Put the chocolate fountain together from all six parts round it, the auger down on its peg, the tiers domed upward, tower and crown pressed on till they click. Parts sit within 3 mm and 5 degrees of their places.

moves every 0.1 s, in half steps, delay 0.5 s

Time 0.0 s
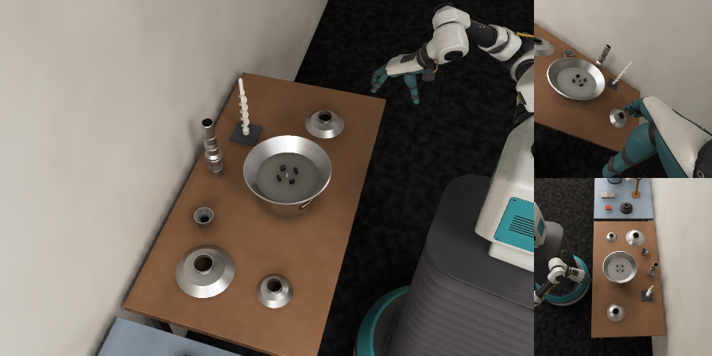C552 R571763520500600500411500545096t515488623i521606624m504606625r487607622l472604602e658749538

R498496496
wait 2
R498498492498500500500
R498498490496498500500
R497498488494498500500
R497496486492498502500
R497496482492498502500
R497496480490498502500
R497498478488498503500
R497498476486500501500
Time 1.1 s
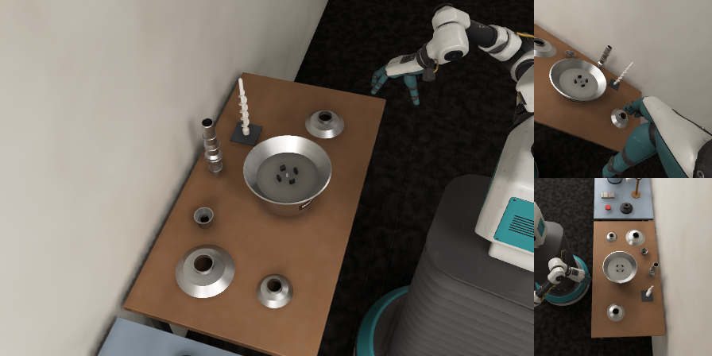C552 R571763519500600497410501545096t515488623i521606624m504606625r487607622l472604602e658748538

R497494474484498503500
R497492472482498503500
R497492468478500503500
R496490466476500503500
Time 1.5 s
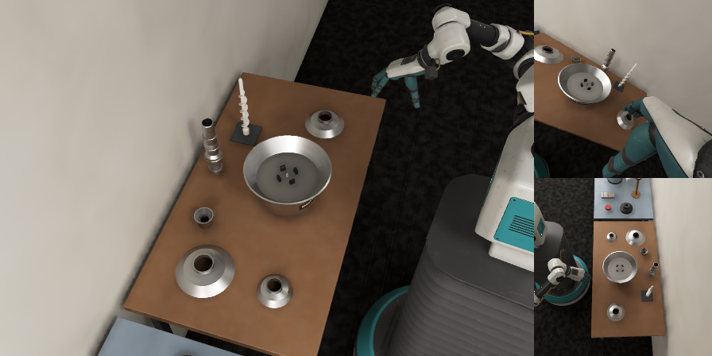C552 R571763515498599489410503543096t515488623i521606624m504606625r487607622l472604602e660746538

R496488466476500503500
R494486464474502503500
R492482462470502503500
R492478462468504503500
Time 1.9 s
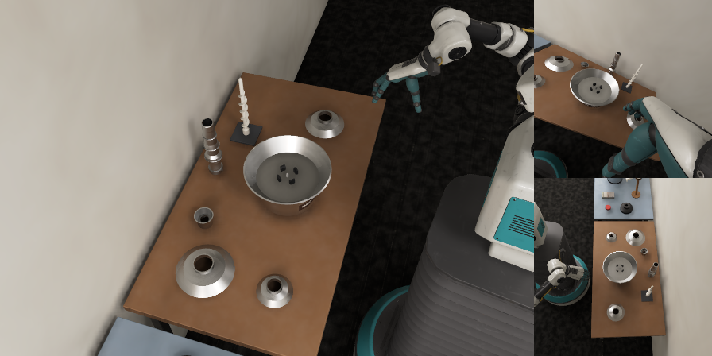C552 R571762509496597476409507542096t515488623i521606624m504606625r487607622l472604602e662744538

R492476462466506502500
R490472462464508502500
R486466467464510502500e506488500
R483464471462512502500e508480500
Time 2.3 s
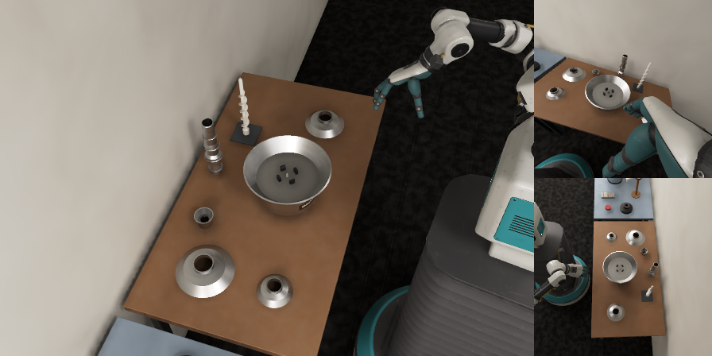C552 R570760501493590457409513541096t515488623i521606624m504606625r487607622l472604602e666739538

R481460473458514502500e508476500
R477456477458516500500e510472500
R473454483456518500500
R469452489454522500500
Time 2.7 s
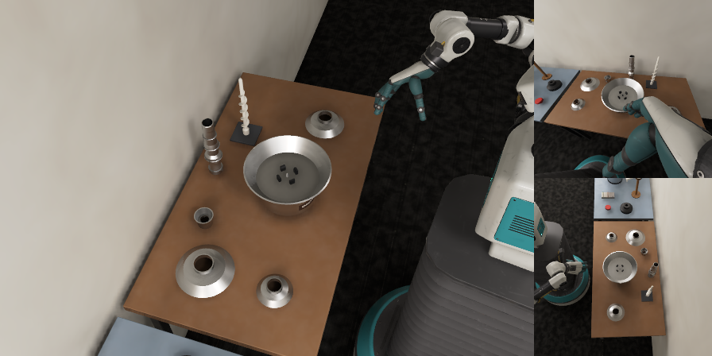C552 R569754494489576436412522541096t515488623i521606624m504606625r487607622l472604602e668734538

R466450498452524498500
R460450506452528496500
R455452516452532496500
R453454526450534496500
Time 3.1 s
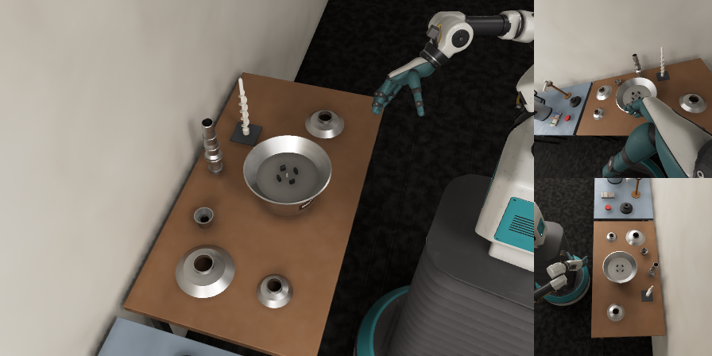C552 R565744489480552417416535542096t515488623i521606624m504606625r487607622l472604602e670726537

R452460538450536494500
R448464550450540492500
R447470559452544492500
R447478567454546492500
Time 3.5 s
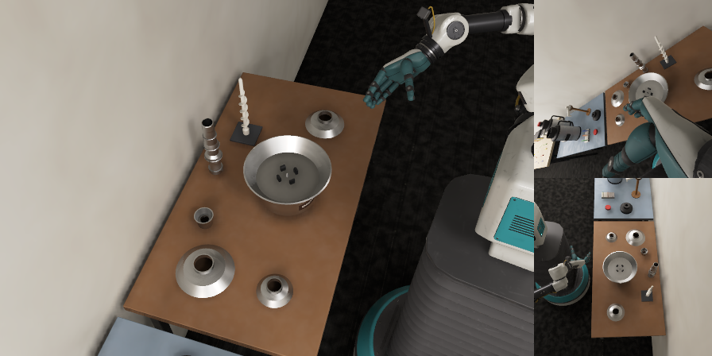C552 R556733490462521410426552543096t515488623i521606624m504606625r487607622l472604602e670719537

R452488576455548490500
R456496580457548490500
R462500584459548490500
R468506584463546490500
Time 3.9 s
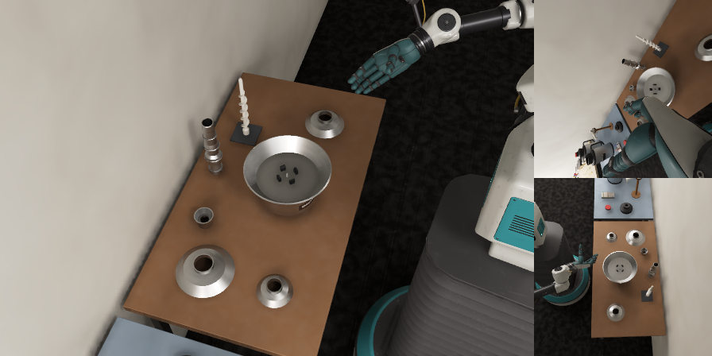C552 R545724502437492423442571539096t515488623i521606624m504606625r487607622l472604602e668711537

R474510581467546490500
R482514577469544489500
R489512571473542489500
R495512564475538489500
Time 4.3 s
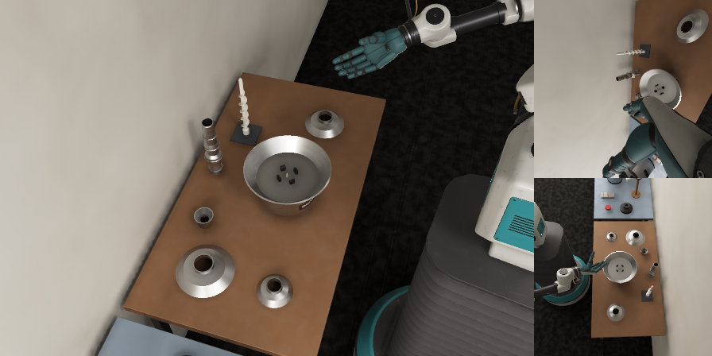C552 R535723521414477455461587531096t515488623i521606624m504606625r487607622l472604602e665704536

R501510554479534487500
R506506546481530489500
R510504538483526489500
R511504531483522489500
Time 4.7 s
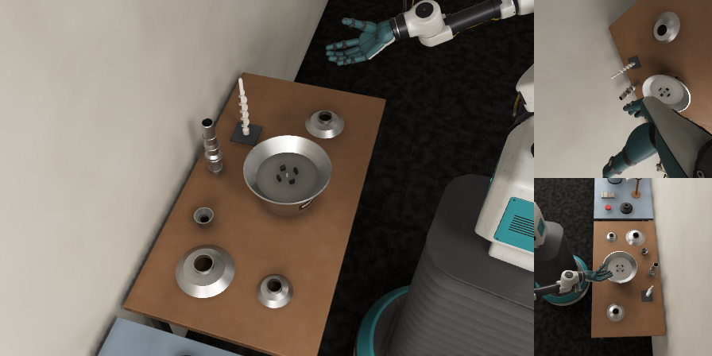C552 R531726540403477491476595520096t515488623i521606624m504606625r487607622l472604602e661697535

R513502523483520489500
R517502515483518487500
R519504511483516487500
R522506509483514487500
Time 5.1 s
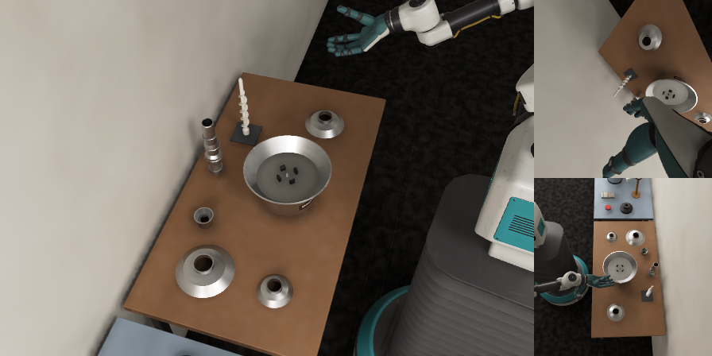C552 R532729553402486516488599510096t515488623i521606624m504606625r487607622l472604602e658691533

R524508507483514487500
R528510503481514487500
R532514501477516487500
R536516500475516489500
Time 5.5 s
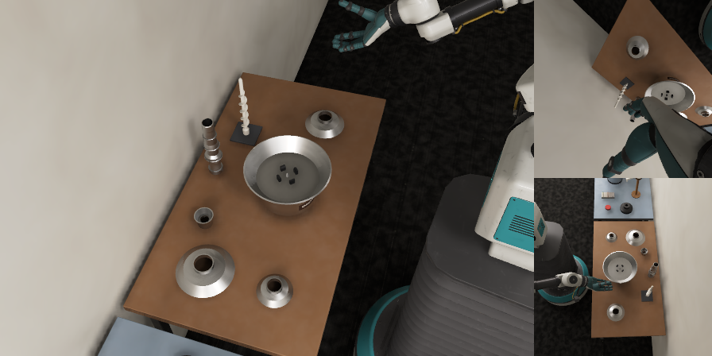C552 R536730558405498530498600498096t515488623i521606624m504606625r487607622l472604602e657685530

R540520500471516489500
R546526502462518492500
R548530504454520496500
R540532504454518502500
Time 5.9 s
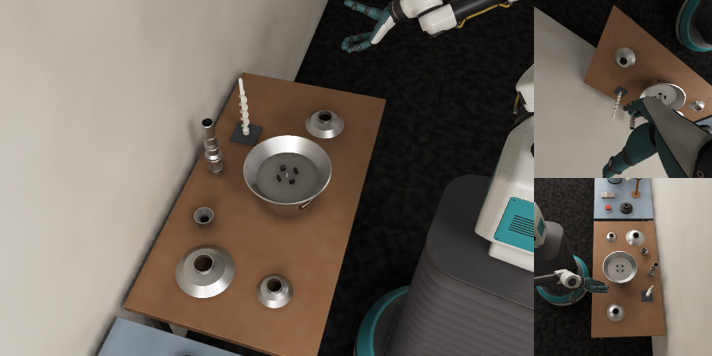C552 R542734560409512539506598483096t515488623i521606624m504606625r487607622l472604602e658681527

R528530505458514504500
R516524507464512506500
R506520510470510509500
R499518512474510511500
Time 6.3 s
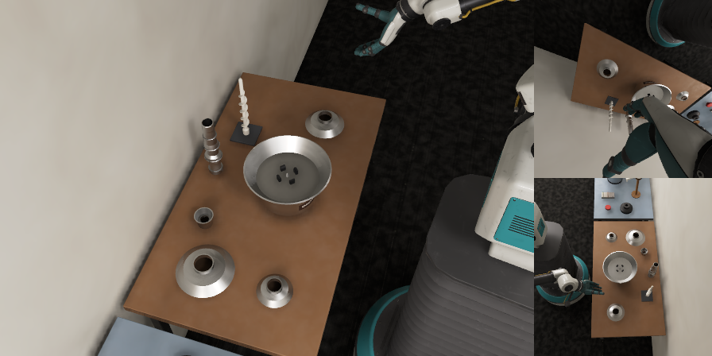C552 R552740561415528545507590456096t515488623i521606624m504606625r487607622l472604602e665686528

R493518514476510511500e499594518
R489516515478510511500
R485516513480510511500
R481516513482510509500
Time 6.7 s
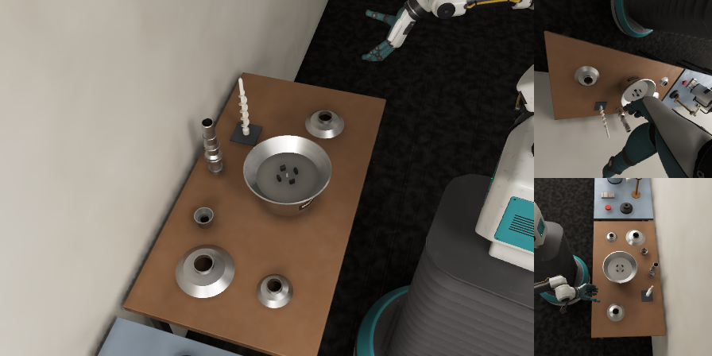C552 R557747563417536543498574433096t515488623i521606624m504606625r487607622l472604602e671708535

R474518511482510509500
R468520507482510509500
R466516506484510509500
R464512504484510509500
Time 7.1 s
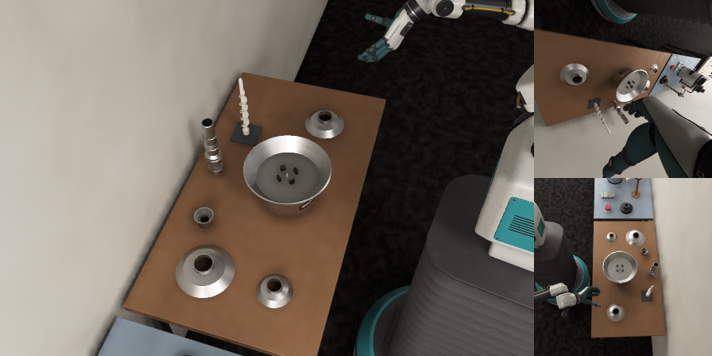C552 R555751566417536543487561422096t515488623i521606624m504606625r487607622l472604602e670727537

R460508502482512507500
R456504504480516507500
R452502504476520507500
R452500506470524505500
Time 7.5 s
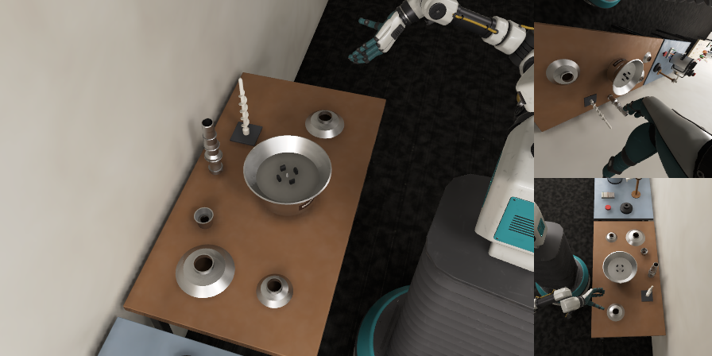C552 R549756569418537544477549416096t515488623i521606624m504606625r487607622l472604602e660749537

R452500506462528502500
R450500504452530498500
R452504500446532497500
R456506496444530497500
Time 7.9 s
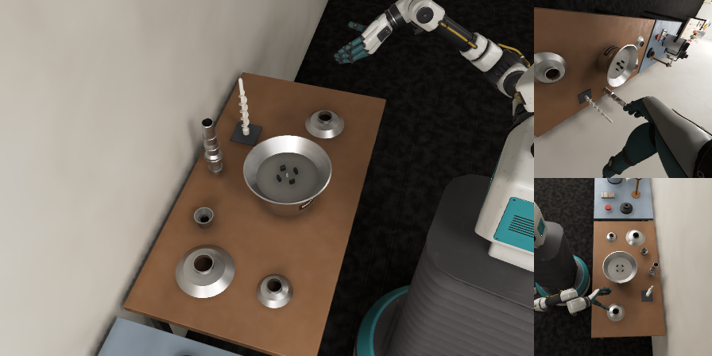C552 R540758571421539547465534413096t515488623i521606624m504606625r487607622l472604602e646763534

R460508492444528495500
R463508488444526493500
R463508482444522491500
R465508478445520491500
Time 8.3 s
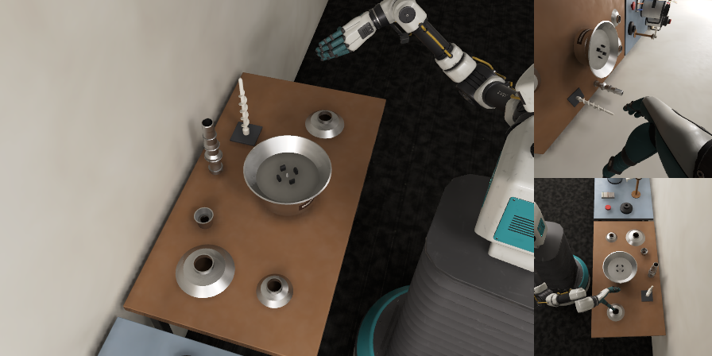C552 R529760572432557546446504416096t515488623i521606624m504606625r487607622l472604602e628769530

R465506474445520491500
R465504472447520488500
R467502470449516488500
R466502468451514486500
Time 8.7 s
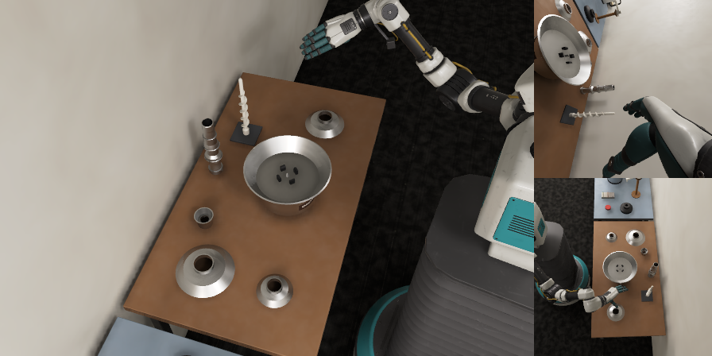C552 R521764570443577529431474433096t515488623i521606624m504606625r487607622l472604602e615769527

R468500467453514486500
R468498465455514486500
R470496465457512486500
R470494463459510486500
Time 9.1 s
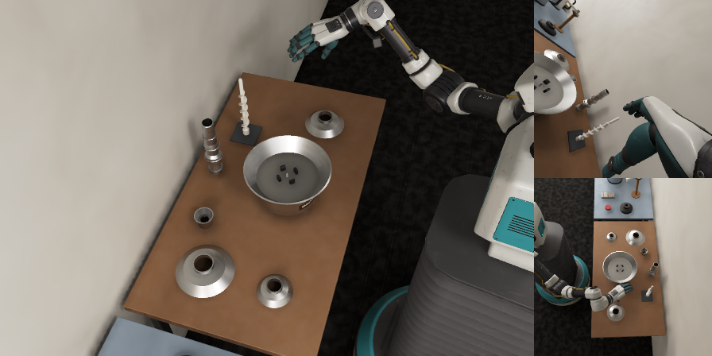C552 R513766563452588503420458457096t515488623i521606624m504606625r487607622l472604602e605767524

R470494463461510486500
R472494463465510486500
R474492465467510486500
R476492465467508484500
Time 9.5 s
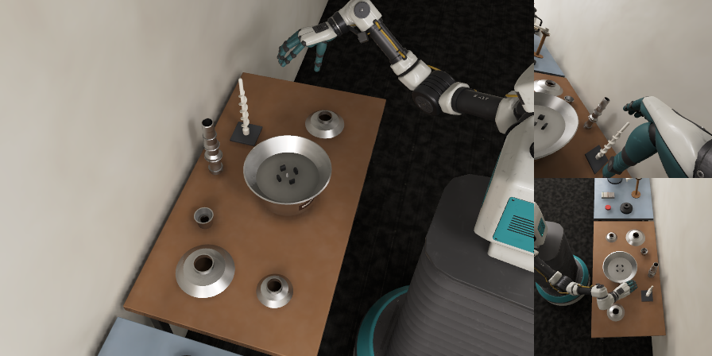C552 R506767555461589476412456481096t515488623i521606624m504606625r487607622l472604602e598764521

R476490465469506485500
R478490467473506485500
R481490469473506485500
R483490469475506487500
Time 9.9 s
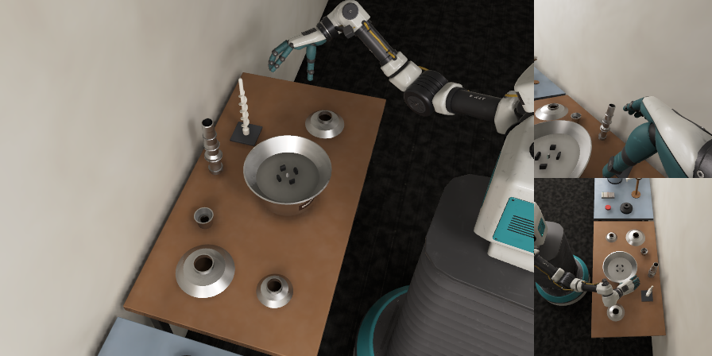C552 R500766547468583455407463499096t515488623i521606624m504606625r487607622l472604602e591761518

R483490471479504489500
R485490473479504487500
R487490475481504487500
R487492475483504489500
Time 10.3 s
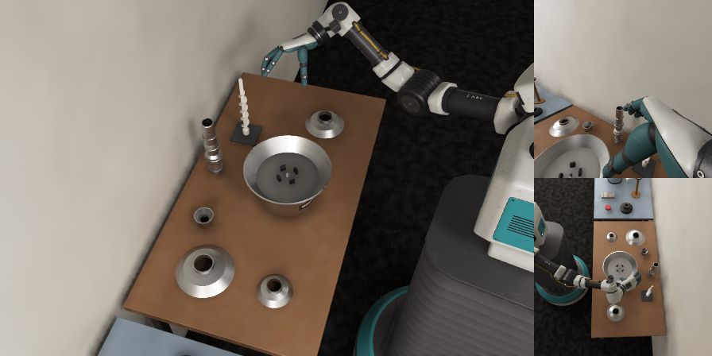C552 R495764540475574438404476510096t515488623i521606624m504606625r487607622l472604602e586758516

R489492476486504491500
R491492478488502493500
R491492482490502492500
R493492484492502494500
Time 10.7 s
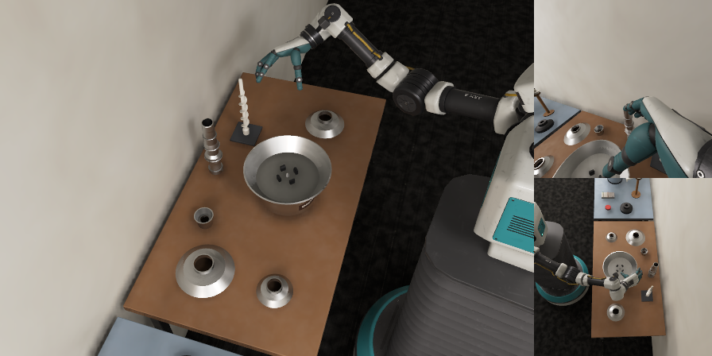C552 R492763534479566428402487517096t515488623i521606624m504606625r487607622l472604602e583755514

R495492486494502494500
R497494488494502496500
R500496490496500496500
R500498492498500498500
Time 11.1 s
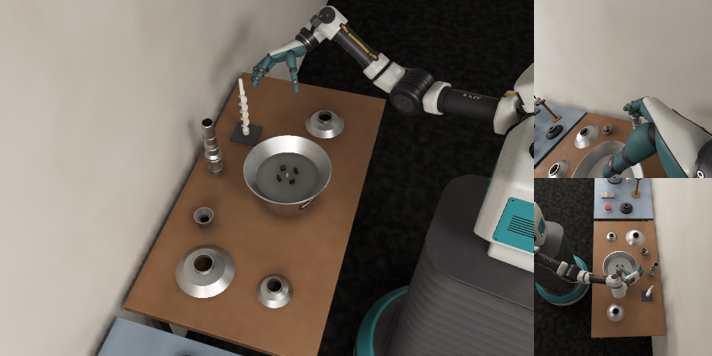C552 R489762530482559422402495519096t515488623i521606624m504606625r487607622l472604602e580754512

hold
R502496496
hold
hold
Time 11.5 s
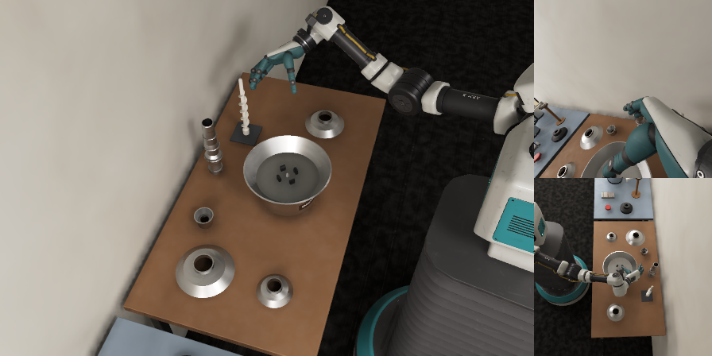C552 R488761528483556419402500521096t515488623i521606624m504606625r487607622l472604602e579753511

hold
hold
R502496496
R504494494
hold
hold
R502494496
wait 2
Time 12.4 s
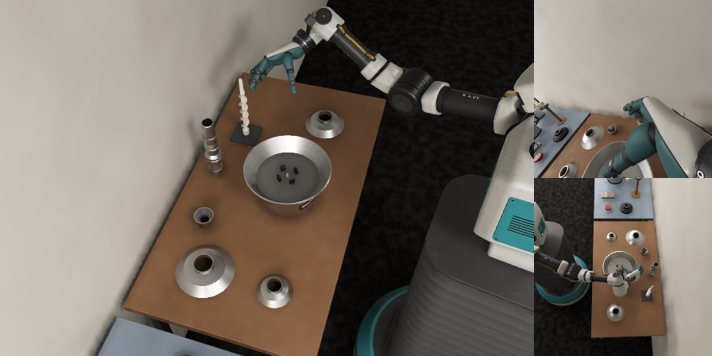C552 R488761528483556419402500521096t515488623i521606624m504606625r487607622l472604602e579753511

R502502496
R502516496e498514502
R502532496500500498500e498534504
R500546498e496550504
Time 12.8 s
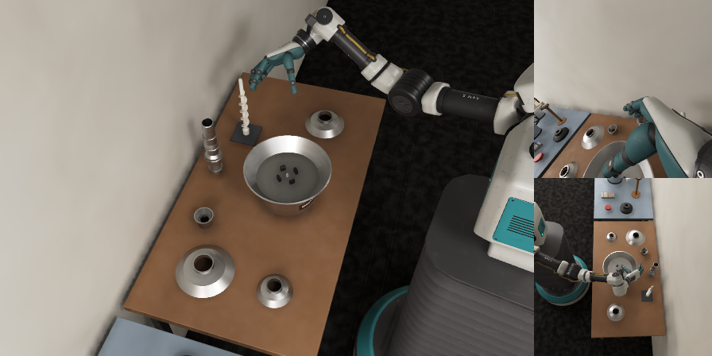C552 R488760528483556419402500521096t515488623i521606624m504606625r487607622l472604602e580754511

R500548498e498556506
R500542498e498554506
R502534496e498552506
R502534496e498552506
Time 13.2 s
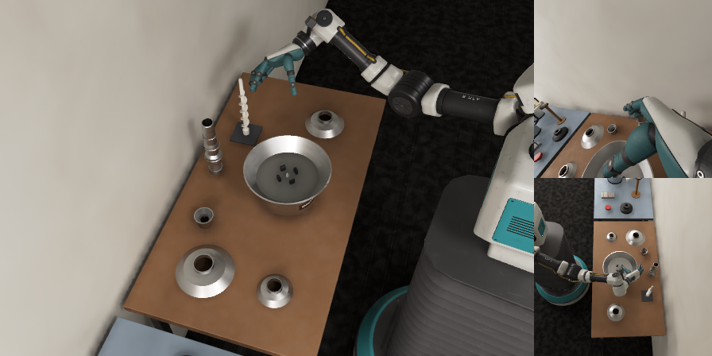C552 R488765528483556419402500521096t515488623i521606624m504606625r487607622l472604602e580757511

R502536496e498552506
R502534498e496550508
R502536498498500500500e498552508
R502534496e496552508
